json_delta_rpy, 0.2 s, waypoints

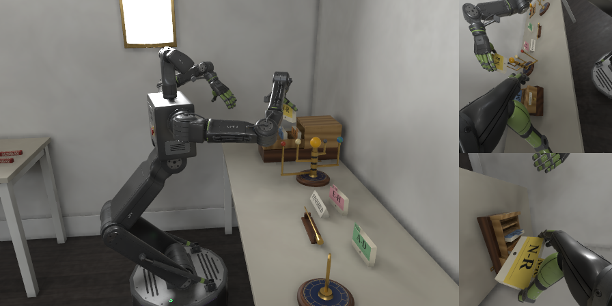R 579 -33 332, 64 9 -76, -15 99 -2, 96, tips 15 -19 119, 22 117 118, 4 115 122, -12 110 120, -27 105 102. L 337 269 284, 20 9 -98, -30 95 3, 96, tips 15 37 107, 21 -130 106, 4 -130 108, -13 -131 104, -30 -124 84. Base. Camera -230 -1622 803, 28 88 -37, 95 -31 -1

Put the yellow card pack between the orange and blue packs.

{"right": {"position": {"x": 0.6, "y": -1.8, "z": -0.1}, "rotation": {"roll": 0.6, "pitch": -0.1, "yaw": 0.2}, "thumb": {"thumb_x": -2.4, "thumb_y": 7.3, "thumb_z": 1.9}, "index": {"index_x": -1.4, "index_y": -11.1, "index_z": 4.2}, "middle": {"middle_x": 0.9, "middle_y": -12.9, "middle_z": 2.7}, "little": {"little_x": -0.6, "little_y": 2.0, "little_z": -2.2}}, "left": {"position": {"x": 0.6, "y": -1.5, "z": 0.2}, "rotation": {"roll": 0.2, "pitch": 0.1, "yaw": 0.0}, "thumb": {"thumb_x": 0.0, "thumb_y": 0.1, "thumb_z": 0.0}, "index": {"index_x": -0.1, "index_y": 0.0, "index_z": 0.0}, "middle": {"middle_x": 0.1, "middle_y": 0.8, "middle_z": -0.4}, "ring": {"ring_x": 0.1, "ring_y": 0.8, "ring_z": -0.5}, "little": {"little_x": 0.0, "little_y": -0.4, "little_z": -0.7}}, "base": {"forward": -0.1, "left": 6.6, "turn_left": 1.4}}
